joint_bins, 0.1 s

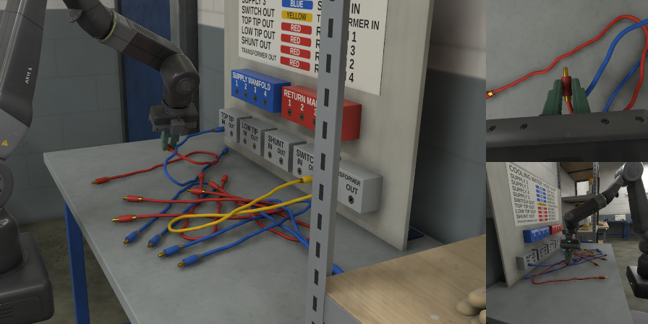R joints -18 32 85 33 57 -86, 529 201 81, 2 49 -87, 100 -5 -1, 13. Torso joints 366. Base. Camera 60 -1128 498, 44 84 -31, 89 -46 1

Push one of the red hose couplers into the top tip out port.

124 126 131 121 111 162 0 128 128 128 128
